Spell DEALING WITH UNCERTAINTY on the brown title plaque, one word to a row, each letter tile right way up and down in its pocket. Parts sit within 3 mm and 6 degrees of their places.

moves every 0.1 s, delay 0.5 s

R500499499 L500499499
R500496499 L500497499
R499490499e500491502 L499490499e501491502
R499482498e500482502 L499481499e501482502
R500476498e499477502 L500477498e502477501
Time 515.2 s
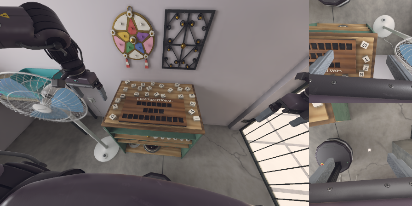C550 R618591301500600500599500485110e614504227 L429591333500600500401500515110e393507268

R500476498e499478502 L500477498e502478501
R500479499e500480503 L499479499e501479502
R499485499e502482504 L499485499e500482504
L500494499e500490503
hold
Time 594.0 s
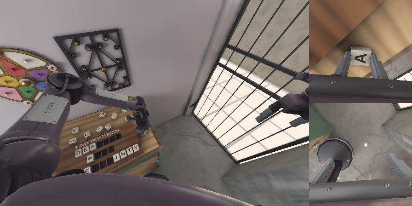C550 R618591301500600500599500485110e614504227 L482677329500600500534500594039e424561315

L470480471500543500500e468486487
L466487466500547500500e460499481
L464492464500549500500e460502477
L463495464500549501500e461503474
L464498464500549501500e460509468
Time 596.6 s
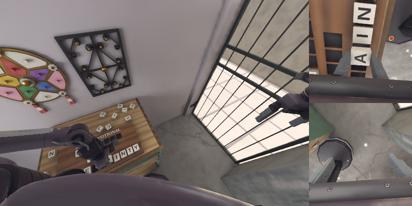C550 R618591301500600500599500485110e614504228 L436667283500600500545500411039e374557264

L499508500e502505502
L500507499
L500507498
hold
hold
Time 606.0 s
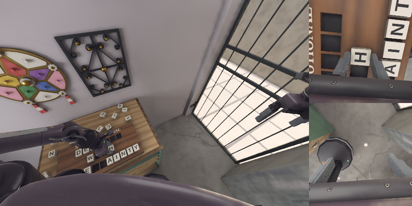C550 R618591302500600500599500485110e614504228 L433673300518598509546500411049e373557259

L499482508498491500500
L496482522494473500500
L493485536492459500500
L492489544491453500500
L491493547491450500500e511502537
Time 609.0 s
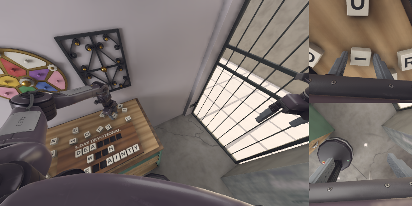C550 R618591301500600500599500485110e614504227 L421677363500600500524500597052e402570301

L500477496
L499473482500495500500
L497474467500489500500
L495480454499487500500
L495486447499486500500
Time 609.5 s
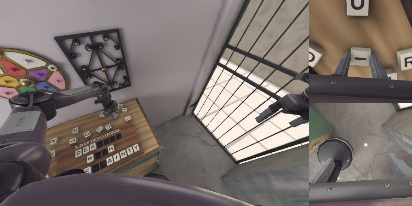C550 R618591301500600500599500485110e614504227 L421676363500600500524500597039e402570301

L495492444500485500500
L495495444500485499500
L496498444499485499500
L496499444499485500500
L495502444500485500500
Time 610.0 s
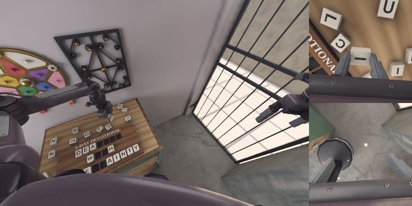C550 R618591301500600500599500485110e614504227 L419663348500600500508500600039e389564291

L495504444500486500500
L496507446500486500500
L496509451500487499500e493490469
L497510463499490499500e496494477
L498509475499493500500e499498487
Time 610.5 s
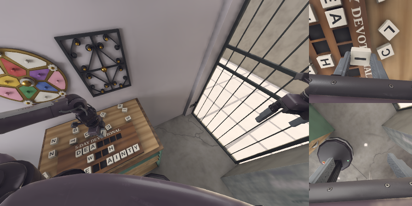C550 R618591301500600500599500485110e614504227 L417662317499600500479500598039e376559269

L499505488
L500502496500499500500
hold
hold
L499505498
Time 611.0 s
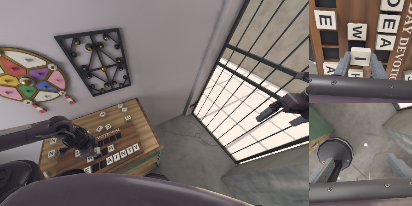C550 R618590302500600500599500485110e614504228 L415665293500600500457500590039e372553251

L499510498
L500510499
L500508500
L500507499
L500506499
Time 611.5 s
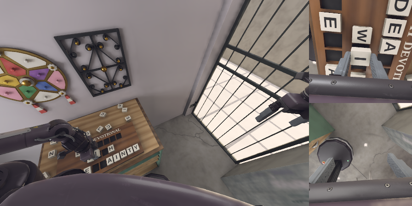C550 R618591302500600500599500485110e614504228 L415667291500600500455500589039e372553249

L500504499
hold
L500500499500500501500
hold
hold
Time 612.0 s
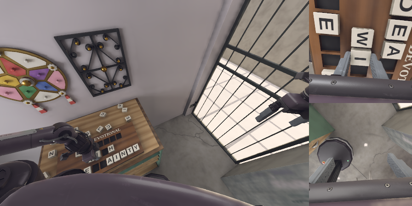C550 R618591302500600500599500485110e614504228 L415672290500600500455500589039e372554252

L500500499500500500513
hold
hold
hold
hold
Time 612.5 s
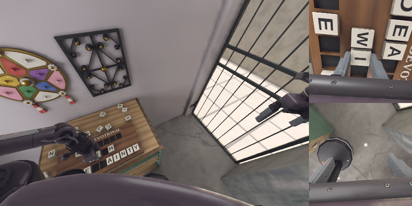C550 R618591302500600500599500485110e614504228 L415673290499600500455500589039e372554253

hold
L500498499
L500492499
L496485500
L479482505500501500500
L460482510
L447486513500501499500
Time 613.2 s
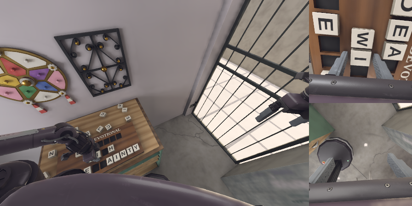C550 R618591301500600500599500485110e614504228 L415673290499600500455500589052e372554253

L440491516
L438495516500501500500e500499493
L439498516500502501500e500503501
L439500516e499505507
L439501515500501500500
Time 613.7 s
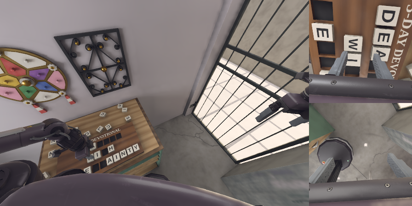C550 R618591301500600500599500485110e614504228 L405666293499600499456500590052e371550245

L439502516501501500500
L439505516
L442507515500501501500
L447508514
L459509510500501501500
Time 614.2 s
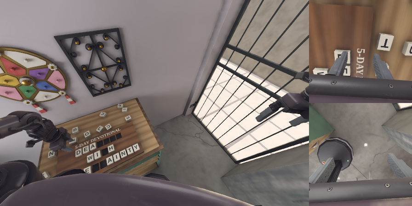C550 R618591302500600500599500485110e614504228 L372663302500600499458501591052e372550242

L472509506
L486504502
L496500499
hold
hold
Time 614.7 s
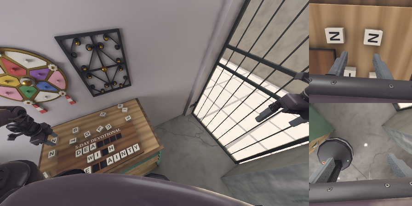C550 R618591302500600500599500485110e615504228 L340667311501600499460501592052e373556258

hold
hold
L502499500
hold
L502498499
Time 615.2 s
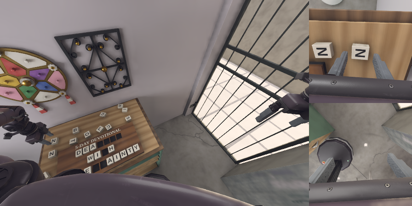C550 R618591301500600500599500485110e615504227 L332670312500600500461500592052e375560265

hold
hold
hold
L501508499501500500500
L501516498
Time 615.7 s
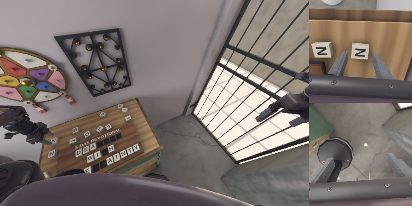C550 R618591301500600500599500485110e615504227 L332670313500600499461500592052e375560265

L501516498
L501511499500500500477
hold
hold
hold
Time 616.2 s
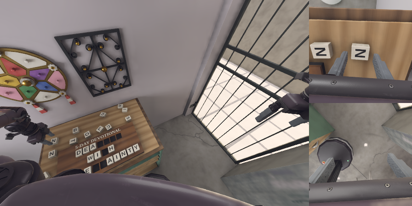C550 R618591301500600500599500485110e615504227 L332672313500600500460500592052e375560265

L501499499
hold
L501497499
L501487499
L504477499
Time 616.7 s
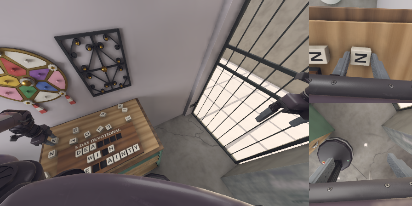C550 R618591301500600500599500485110e615504227 L332676312500600500460500592040e376563267

L520473499500499500500
L540475500
L554480500
L560486501500499499500
L563491502
L564494501500499500500
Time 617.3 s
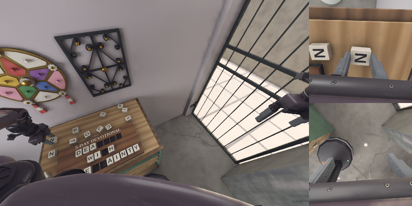C550 R618591301500600500599500485110e615504227 L333672312500600500460500592039e375560264

L564496501500499500500
L564498501500499499500
L565500501
L564501501499499500500
L564502501
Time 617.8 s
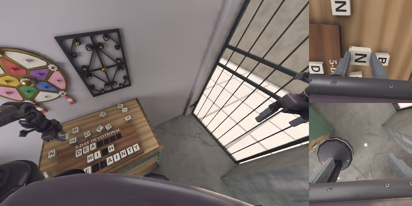C550 R618591302500600500599500485110e614504228 L361662314500600500459500591039e372552252

L563504501500499499500
L560507501e509513534
L555508501500499500500e512511537
L542507502
L529509499
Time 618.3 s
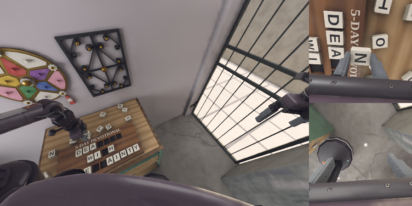C550 R618591301500600500599500485110e614504228 L396662315500600500457500590039e373554256

L514505499
hold
hold
hold
L500500499
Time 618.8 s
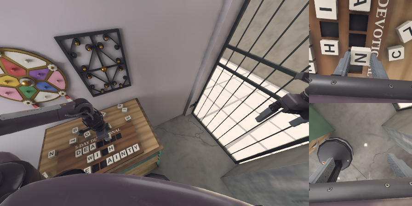C550 R618591301500600500599500485110e614504227 L427665316500600500456500590039e378561273

hold
hold
L499500499
hold
hold
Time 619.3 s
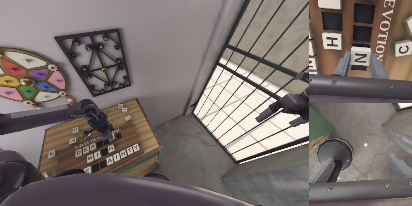C550 R618591301500600500599500485110e614504227 L431667316500600500455500590039e379562276

hold
L500505500
L500511500501499499500
L500511499
L500507499
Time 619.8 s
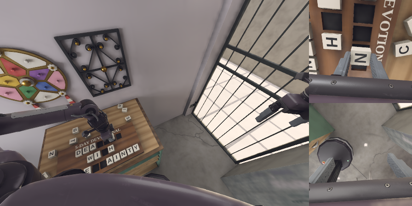C550 R618591301500600500599500485110e614504227 L430667316500600500456500590039e379562276

L500506500
L500506500
L500504499
hold
hold
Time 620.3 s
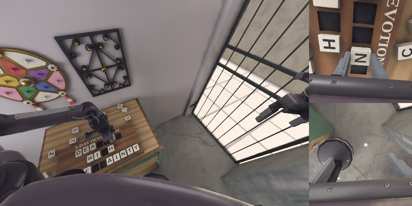C550 R618591301500600500599500485110e614504227 L430671316501600501455500589039e380563276

L500500499
hold
hold
hold
L500500499500500500513
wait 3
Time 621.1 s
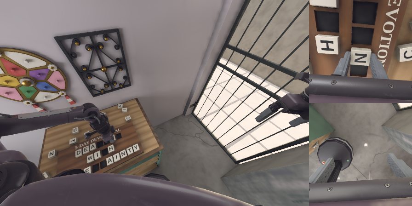C550 R618591301500600500599500485110e614504227 L430673316501600501455500589039e380564277

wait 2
L500496499
L500490499
L501484506501507500500
L503481522503523501500
L505482538504538502500
L507487549504546503500
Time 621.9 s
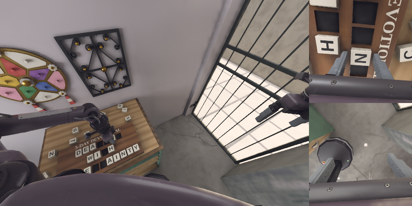C550 R618591301500600500599500485110e614504227 L430673316501600500455500589052e380564277

L507492553505548504500
L507496553505549504500e520497529
L507499553505550505500
L507501554506550507500
L507504552505549507500
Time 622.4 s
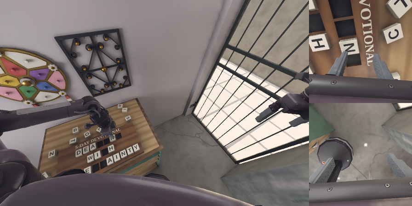C550 R618591301500600500599500485110e614504228 L432665326500600504486496599052e381563280

L507507550505546508500
L506510543505541508500
L504510531504531506500
L502508518502520504500
L500504507501509502500
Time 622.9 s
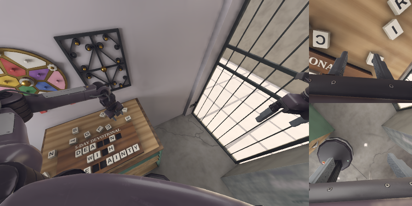C550 R618591301500600500599500485110e614504227 L436664356499599513572491569052e393563295

hold
L499500498501500500500
hold
hold
hold
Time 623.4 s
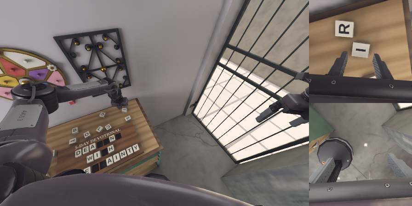C550 R618591301500600500599500485110e614504226 L438669376498598520600500509052e406564306

L500499499
L499499498
hold
hold
hold
L500507501
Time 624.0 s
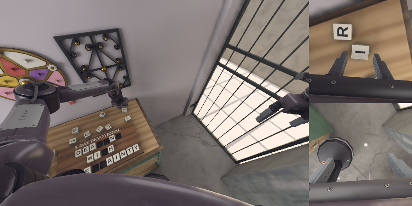C550 R618591301500600500599500485110e614504226 L438669377498598521600500507052e406564306

L500515502
L499516501500501500500
L500511501500501500477
L499505500
hold
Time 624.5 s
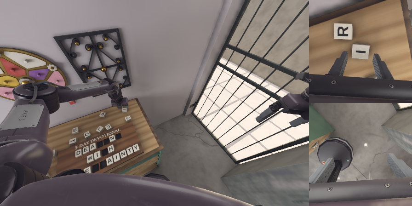C550 R618591301500600500599500485110e614504227 L438669377499598521600500507052e406564306

hold
hold
hold
L500497499
L500487499e500492502
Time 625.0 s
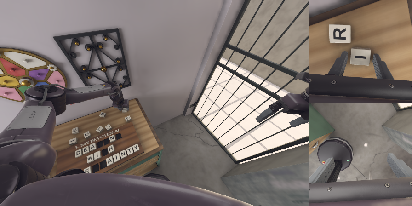C550 R618591301500600500599500485110e614504226 L438676378499598521600500506052e409568307

L499477496500497499500e494486499
L495472481498482498500
L490473463495465497500
L486479449495456497500
L484486442495452497500
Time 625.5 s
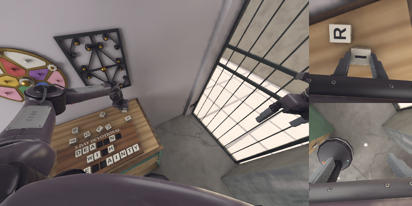C550 R618591301500600500599500485110e614504226 L438675378499598521600500506039e409568307

L484493438495450499500
L484497438496450500500e480500479
L484500438497450502500e481498479
L484503438498450503500
L485507440499452505500
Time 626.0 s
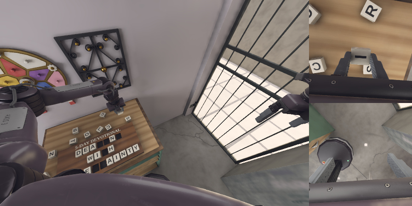C550 R618591301500600500599500485110e614504226 L434662361494599513582497557039e398562300

L485510445499456505500
L489511458500465505500
L493511472500476504500
L496506486500487502500
L499502495
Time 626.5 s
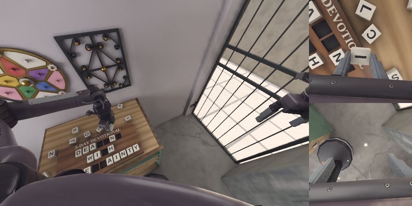C550 R618591301500600500599500485110e614504227 L425661328486599499502501600039e385562286

hold
hold
L500505500
L500510500
L500510500
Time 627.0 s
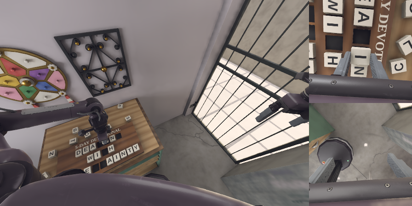C550 R618591301500600500599500485110e614504227 L421666311481598491455500589039e382564280

L501507500500500500500
L500506499
L500506499
L500504499
hold
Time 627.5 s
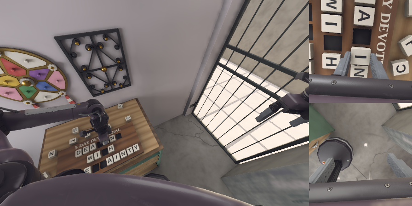C550 R618591301500600500599500485110e614504227 L421669312481598491455500589039e382564281

hold
L500499499
hold
hold
hold
L500500499500500500510
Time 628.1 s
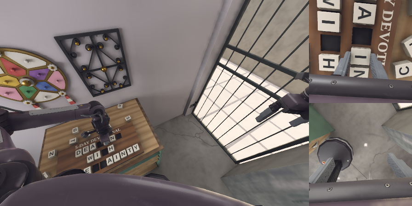C550 R618591301500600500599500485110e614504227 L421672312481598490455500589039e383566282

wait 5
L499496499
L499490499
L500485501499507499500
L499485506497524497500
L498488510495539494500
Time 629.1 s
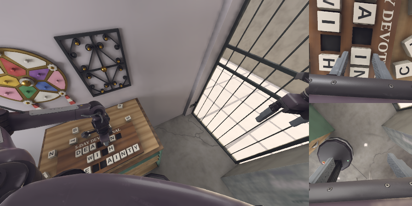C550 R618591301500600500599500485110e614504227 L422672312481598490455500589049e383566282

L497492514493546493500
L497494517494549493500
L498496518495551493500
L497498518495552493500e502496504
L497499518496552494500e503495506
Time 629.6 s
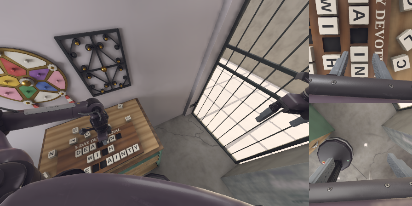C550 R618591301500600500599500485110e614504227 L421667313482598491471503596049e382564281

L497500518497552494500
L497501518498551494500
L497502518498552495500
L497503518499552495500
L497505517500551495500
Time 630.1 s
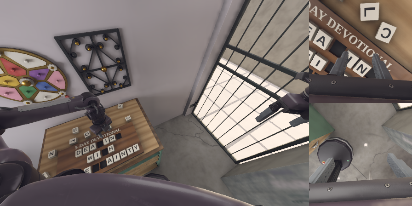C550 R618591301500600500599500485110e614504227 L420665322489599494560512579049e381562280

L497506515500549496500
L497507513501543497500e506497510
L498506509501533498500e505498508
L499503505501522499500
L500502500500510499500
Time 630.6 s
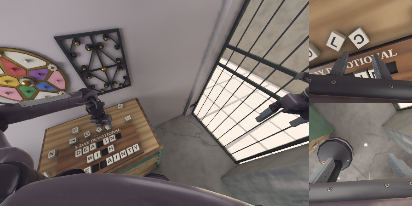C550 R618591301500600500599500485110e614504227 L418666333495600497600505492049e383561282

hold
hold
L500508499501500500500
L500517499501501500500
L500517499
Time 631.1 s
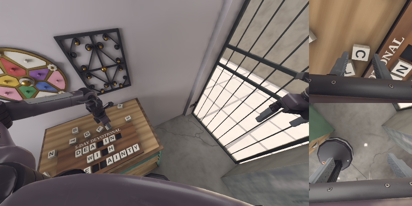C550 R618591301500600500599500485110e614504227 L417669339500600500570500429049e384561285

L500511499500500500480
L500505499
L500500499
hold
L500499499
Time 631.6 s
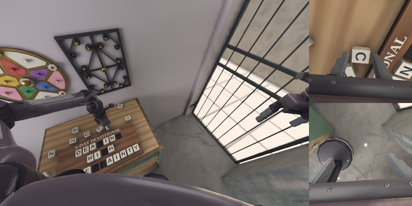C550 R618591301500600500599500485110e614504227 L417673339500600500568500427049e385562286

hold
L500497499
L500488499
L499477497501497500500
L496474484500482500500
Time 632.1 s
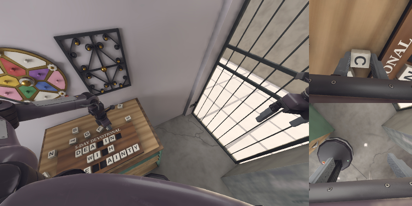C550 R618591301500600500599500485110e614504227 L417676339500600500568500427039e386563287

L493476470500464500500
L490481460500454500500
L488486453500450500500
L488491451499448499500
L488494451499448499500
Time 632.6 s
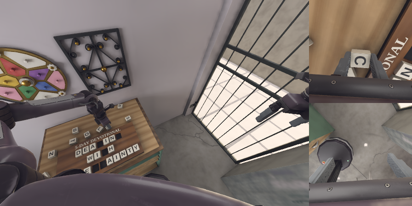C550 R618591301500600500599500485110e614504227 L417671339500600501570500428039e384561285

L488496451500448500500
L488498450500448500500e493489455
L488500450500448500500e497491452
L488501451500449500500e501491451
L488503450499449499500e504490454
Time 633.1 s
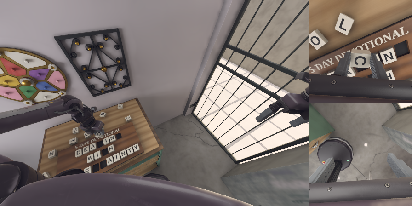C550 R618591301500600500599500485110e614504227 L411662318500600501600500505039e374557264

L488505450499449499500e508488454
L488507453500450500500e511490456
L489509457500454500500e512490462
L492509467500464500500e510494473
L494508478500476500500e507498483
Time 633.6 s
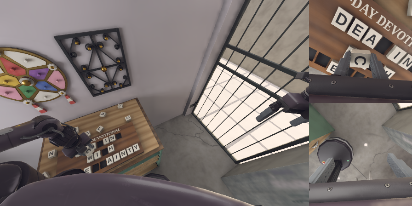C550 R618590301500600500599500485110e614504228 L405661291500600501550500586039e372551237

L497505489500488500500e504501491
L499501496499496500500e500501500
hold
hold
L501506500501501500500
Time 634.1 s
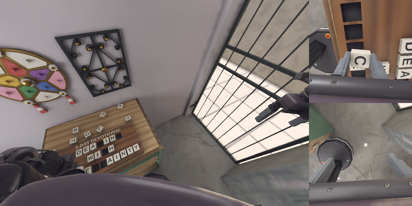C550 R618591302500600500599500485110e614504228 L399666267500600500465500594039e377546216

L501511500
L500511499
L500508499
L500507499
L500506499
